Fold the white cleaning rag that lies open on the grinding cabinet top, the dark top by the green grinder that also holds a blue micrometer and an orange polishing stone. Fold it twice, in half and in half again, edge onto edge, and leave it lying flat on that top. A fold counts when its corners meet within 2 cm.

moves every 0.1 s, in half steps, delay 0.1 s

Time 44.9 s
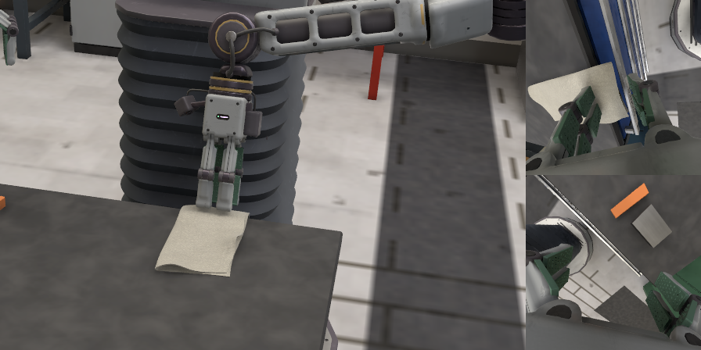C528 R401617541500600500405500469112e341575620 L494661531494592460514540590052e596585554

L501508502462500506500e493518498
L503506501463500508494
L502504499463500508500
L501502497460500506500
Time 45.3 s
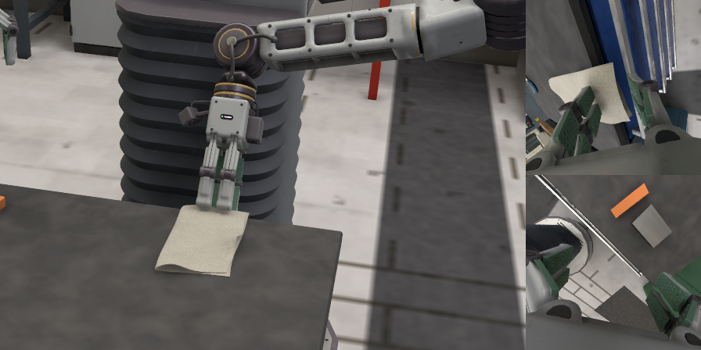C528 R401617541500600500405500469112e341575620 L494663531490577437512564576052e595589554

L499502496460500506500
L501502497464500505482e480526496
L501494496476500503500
L500484494490500501462
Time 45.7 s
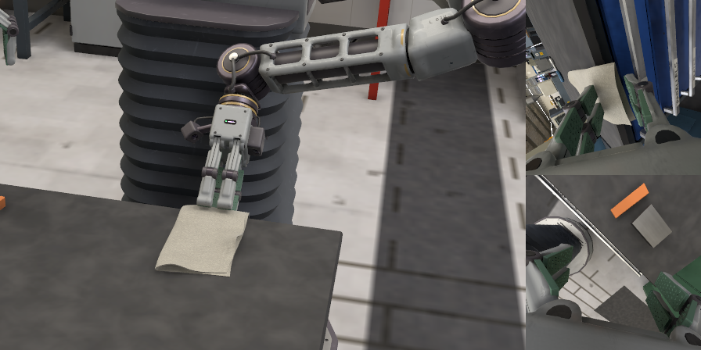C528 R401617541500600500405500469112e341575620 L494664530487557419509582556038e592595554

L500478492
L499478490
L500484492
hold
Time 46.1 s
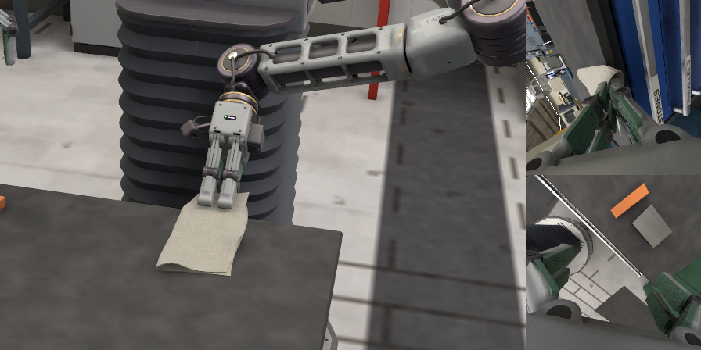C528 R401617541500600500405500469112e341575620 L494660529487553416509585552004e592594553

hold
hold
L502480493512500498500
L503462491526498496500
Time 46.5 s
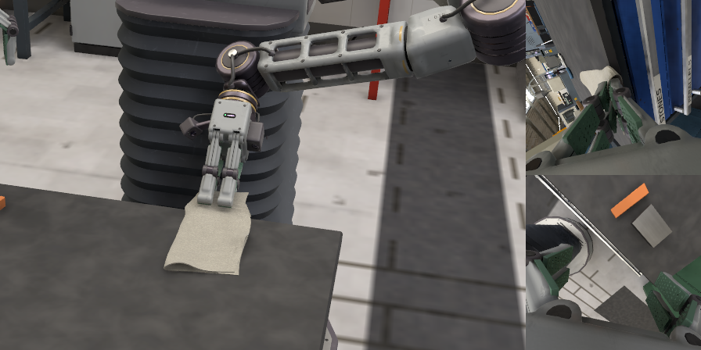C528 R401617541500600500405500469112e341575620 L494660528487554417509584554003e592593553

L501454483534498495500e519448500
L499458484538500494500
L498462480538500494500
L499466475539498496500
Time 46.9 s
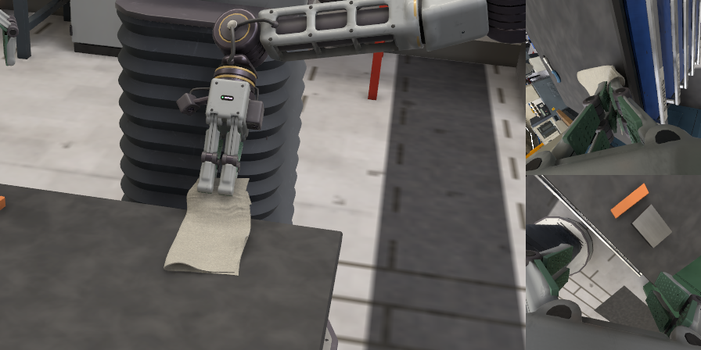C528 R401617541500600500405500469112e341575620 L494652525491573433511568572003e595585553

L500474473539498496500
L500478473538498494500
L499482475534498495500
L498486480529498497500
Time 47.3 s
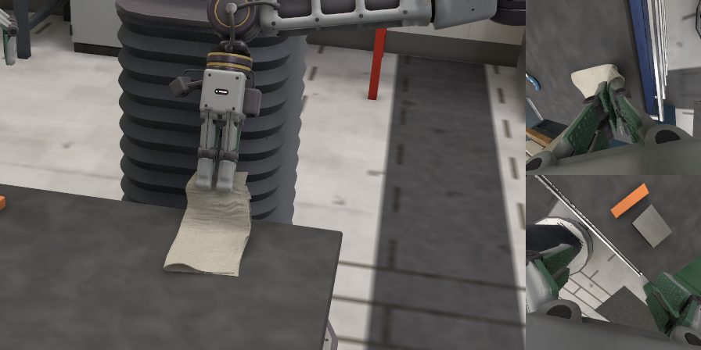C528 R401617541500600500405500469112e341575620 L493647519494589455512546588003e596579553

L501492489516500499500
hold
hold
L501496504
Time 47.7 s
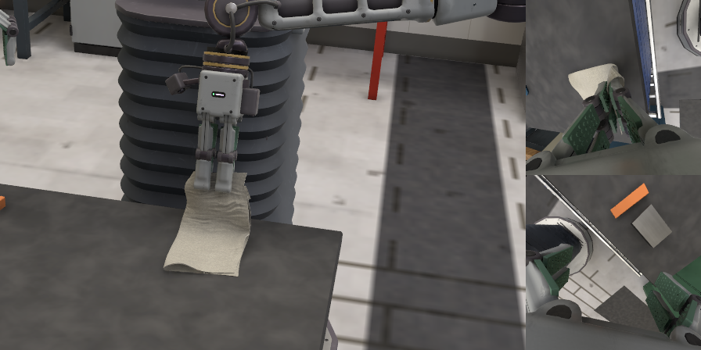C528 R401617541500600500405500469112e341575620 L493646516495593464512536593003e594578552

L502496499504500499500
L500496487516498497500
Re502502493 L500494475529498497500e475492487
L501492468537498497500
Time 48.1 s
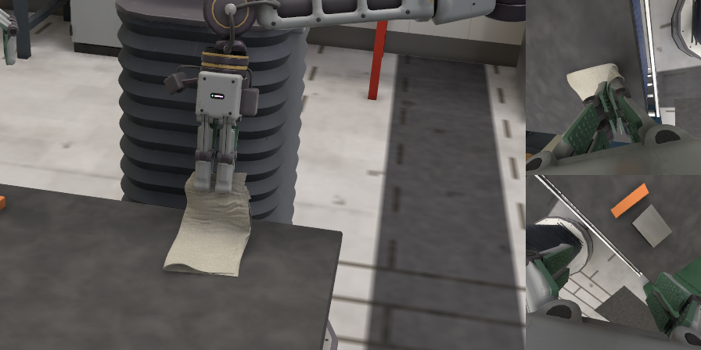C528 R401617541500600500405500469112e341575620 L493645515497596471511529595003e593578552

L500490466539498496500
L501494468536498495500
L501498468536498495500
L501502468537498497500
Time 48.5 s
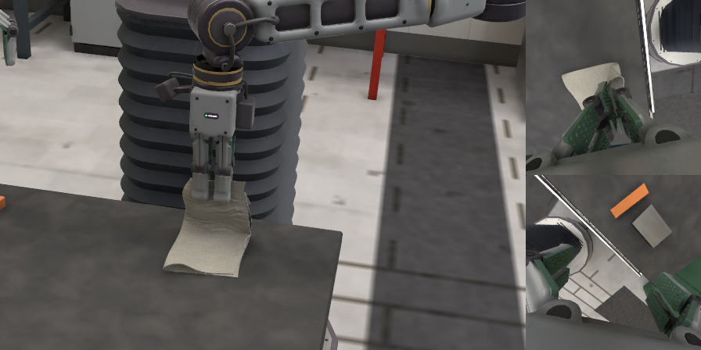C528 R401617541500600500405500469112e341575620 L492644507500600498510502599003e586577548

L500506466537498497500
L500508466535496497500
L501510468534498495500
L502514472534498495500
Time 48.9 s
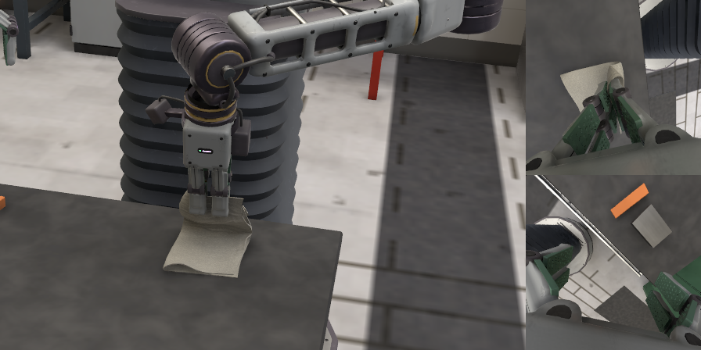C528 R401617541500600500405500469112e341575620 L492646500502597525508475597003e575580544

L502516474532498496500
L504518478529498497500
L503516482525500499500
L502518487525500499500
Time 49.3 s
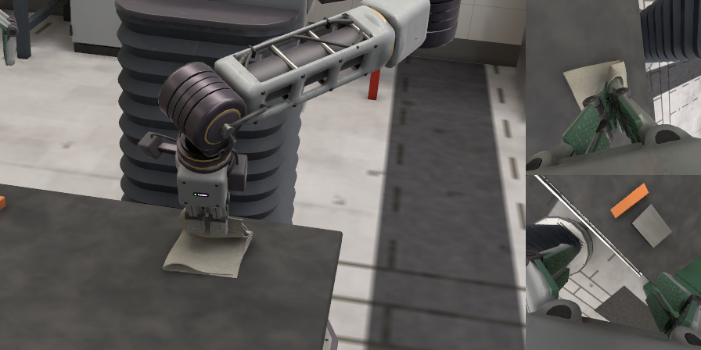C528 R401617541500600500405500469112e341575620 L492650494504588547506453588003e560585542

L503516489522500497500
L501514491518500498500
L503510495514500498500
L504504499
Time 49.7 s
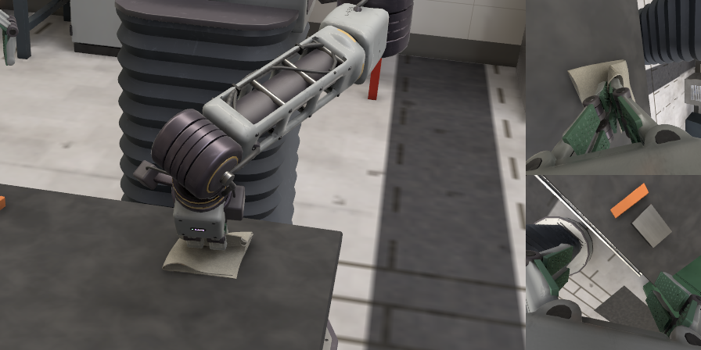C528 R401617541500600500405500469112e341575620 L492654492504580560506440580003e545589542

L503500503502500499500
hold
hold
hold
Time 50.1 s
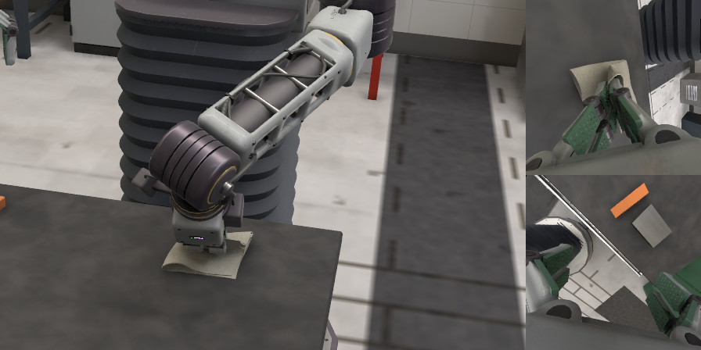C528 R401617541500600500405500469112e341575620 L492654491505579562505438578003e539590543

hold
L504496505
L504496507
hold
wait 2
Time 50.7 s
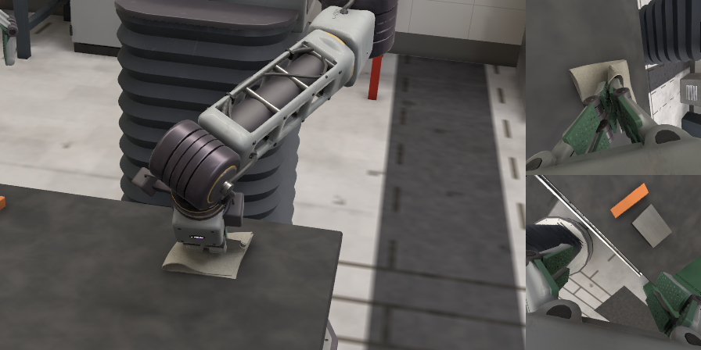C528 R401617541500600500405500469112e341575620 L492654491505579561505438579003e540590542

L504490511500500500519
L505482515501500502540
L505480517499500503540
L505482515494500502500
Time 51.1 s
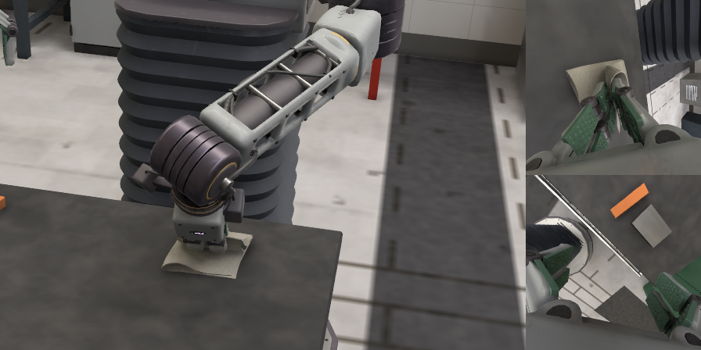C528 R401617541500600500405500469112e341575620 L492653493504579562505438579015e543590542

L502486499484500501500e530480497
L500492481473498502500
L500494466467498502500
L501490462463500503503
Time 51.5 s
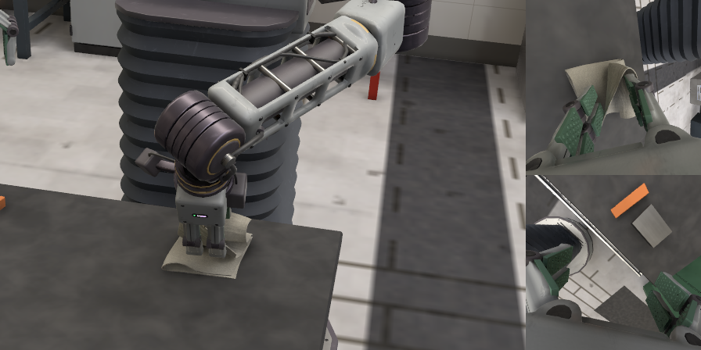C528 R401617541500600500405500469112e341575620 L492651492504585553506447585044e552586541

L501474470465500503500
L502460485468500504503
L503456503470500503500
L506464519471500503503
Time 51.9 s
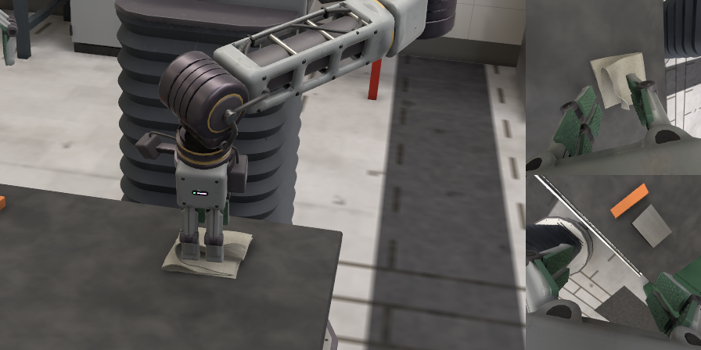C528 R401617541500600500405500469112e341575620 L492647485502595530506470595051e561581541

L508476537473500502500e562476512
L507484548473500502500
L508492552478500503500
L507494548482500504500
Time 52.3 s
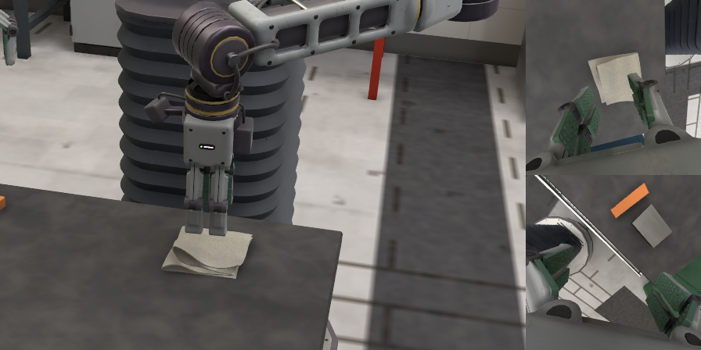C528 R401617541500600500405500469112e341575620 L493642492501600510507490599054e575576544

L505496534488500502500
L503496516
hold
hold
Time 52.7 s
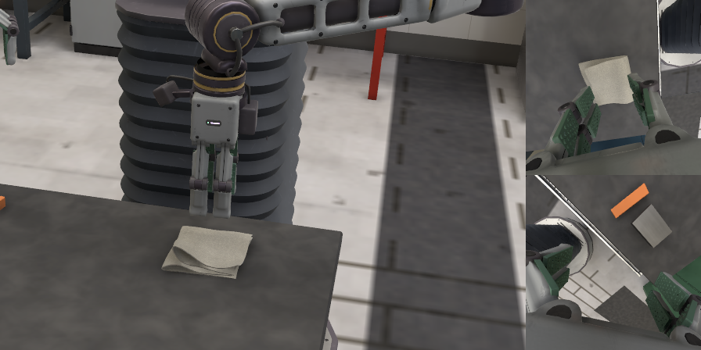C528 R401617541500600500405500469112e341575620 L493641498500600500507501600054e582575547

hold
hold
hold
L502498499
hold
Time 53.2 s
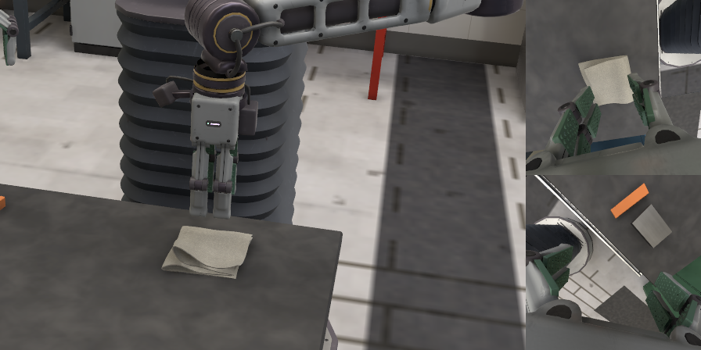C528 R401617541500600500405500469112e341575620 L493641498500600500507500600054e582575547

hold
hold
L526480496500500500526
L549464491500500500540
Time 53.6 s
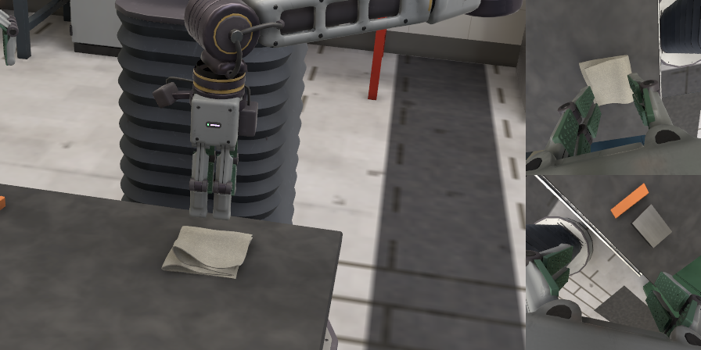C528 R401617541500600500405500469112e341575620 L493641498500600500507500600054e582575546

L563456486500500500540e536484516
L563458486500500500540e533482517
Re502496493 L561458487500500500531e530484516
L560466490e531492518
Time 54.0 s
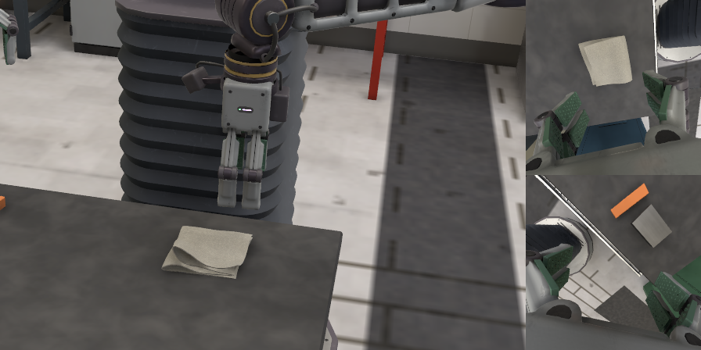C528 R401616541500600499405500469112e341575620 L504633495499600500507500600100e590571550

R500492500500500500500 L549460489
L540476494499500498500
R501496502 L522482497
hold
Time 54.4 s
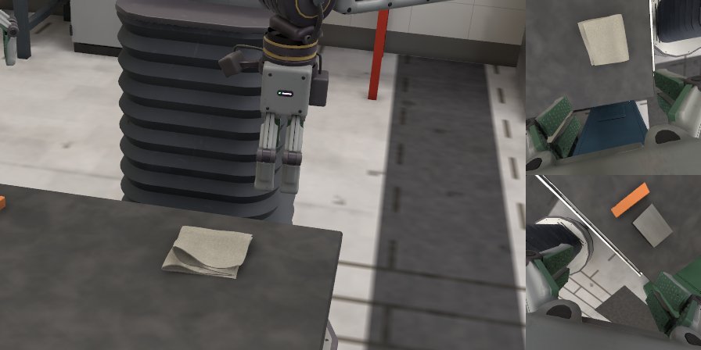C528 R401617541500600500405500469112e341575620 L515627493500600500507500600112e596570553

L501498502
hold
hold
hold
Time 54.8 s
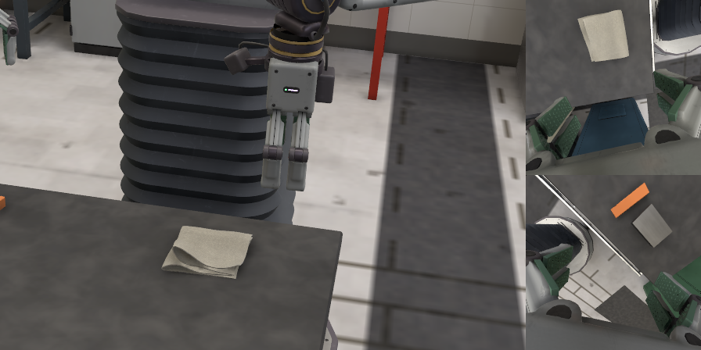C528 R401617541500600500405500469112e341575620 L516627492500600500507500600112e596569554

L463518510500502500481
L425538515500504500462
L405552519500506500500
L407552519500506500460e433516469
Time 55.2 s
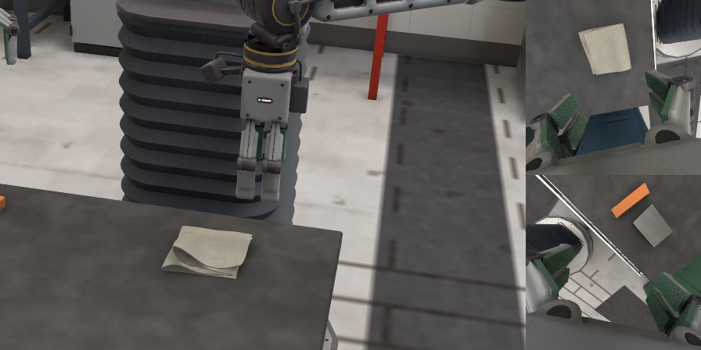C528 R401617541500600500405500469112e341575620 L506632494500600500509500600087e592571551

L414558519500506500477
L424562518498506501500
L450566514
L477562507
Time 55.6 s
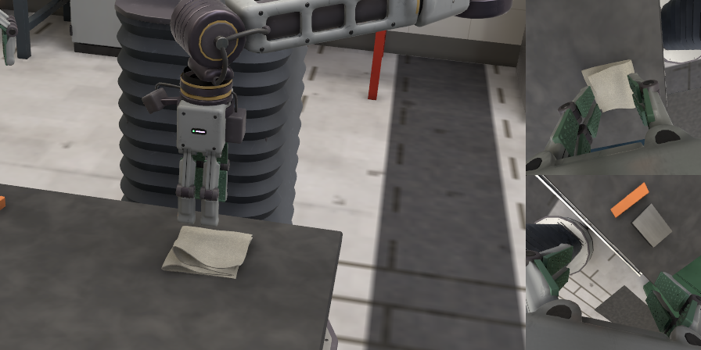C528 R401617541500600500405500469112e341575620 L489645497501600500513500599053e578575545

L497554503
L503546501
L503532501
L501522502e491508499
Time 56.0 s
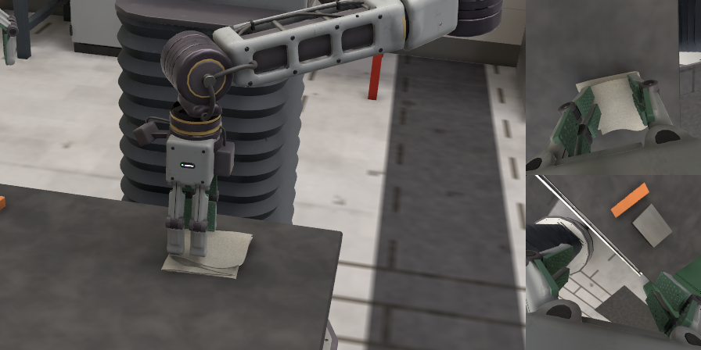C528 R401617541500600500405500469112e341575620 L487656498501600500513500599053e575581544

Le493500498
L503500503
hold
L503496503
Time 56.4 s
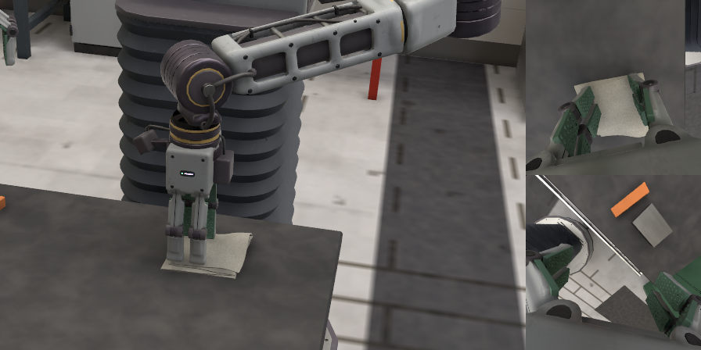C528 R401617541500600500405500469112e341575620 L487658498501600500513500599054e575582544

L503476501
L504454501
L519448500
L537462499
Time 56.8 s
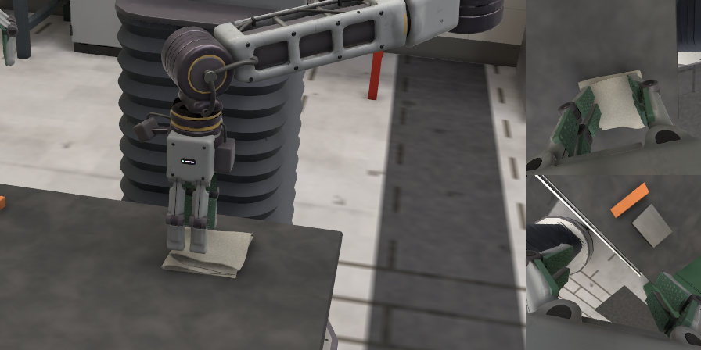C528 R401617541500600500405500469112e341575620 L487653498500600500513500599053e575580544

L557486495
L563510495e538502515
L547532496e524508509
L521538500
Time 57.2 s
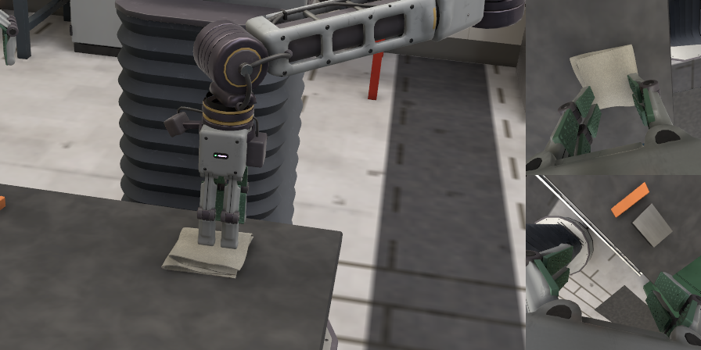C528 R401616541500600500405500469112e341574620 L498652497500600500513500599053e583579547

L505538503
L498516501
L501510502
hold
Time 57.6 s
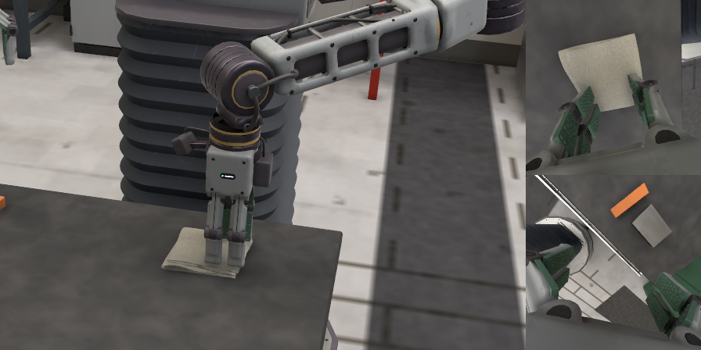C528 R401617541500600500405500469112e341575620 L499658496500600500513500599054e584581548

hold
hold
hold
hold
